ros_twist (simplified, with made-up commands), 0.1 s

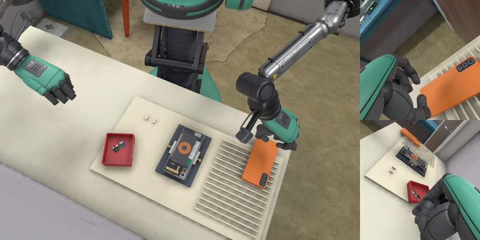R 536 -208 129, 5 19 -98, 27 94 20, 0, tips 21 44 80, 18 47 124, 6 44 74, -10 40 67, -23 39 60. L 549 343 76, -5 2 -100, -26 -97 -1, 10, tips 17 -30 106, 18 -65 108, 6 -43 74, -10 -40 66, -21 -39 59. Base. Camera 836 132 720, -43 -6 -90, -18 98 2

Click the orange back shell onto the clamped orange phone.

right_twist: {linear: {x: 0.000, y: 0.000, z: 0.000}, angular: {x: 0.00, y: 0.00, z: 0.00}}
right_gripper: {position: 0.000}
right_thumb: {thumb_x: 0.000, thumb_y: 0.000, thumb_z: 0.000}
right_index: {index_x: 0.000, index_y: 0.000, index_z: 0.000}
right_middle: {middle_x: 0.000, middle_y: 0.000, middle_z: 0.000}
right_ring: {ring_x: 0.000, ring_y: 0.000, ring_z: 0.000}
right_little: {little_x: 0.000, little_y: 0.000, little_z: 0.000}
left_twist: {linear: {x: -0.008, y: 0.006, z: -0.002}, angular: {x: 0.00, y: 0.00, z: 0.00}}
left_gripper: {position: 0.012}
left_thumb: {thumb_x: 0.001, thumb_y: 0.018, thumb_z: 0.020}
left_index: {index_x: -0.010, index_y: -0.020, index_z: 0.030}
left_middle: {middle_x: 0.000, middle_y: 0.000, middle_z: 0.000}
left_ring: {ring_x: 0.000, ring_y: 0.000, ring_z: 0.000}
left_little: {little_x: 0.000, little_y: 0.000, little_z: 0.000}
cmd_vel: {linear: {x: 0.000, y: 0.000}, angular: {z: 0.00}}
